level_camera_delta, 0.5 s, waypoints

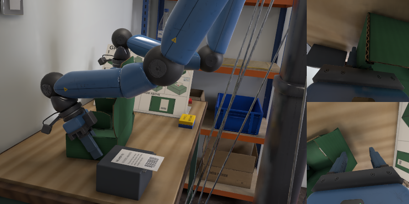R -104 322 1100, 0 100 1, 32 -1 95, 67. L -132 398 794, 56 83 -8, 11 2 99, 13. Base. Camera 437, 2 28 96, 100 -7 0

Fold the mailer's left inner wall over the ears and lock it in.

R488493416496475495501 L501503501498499497490 B500500500
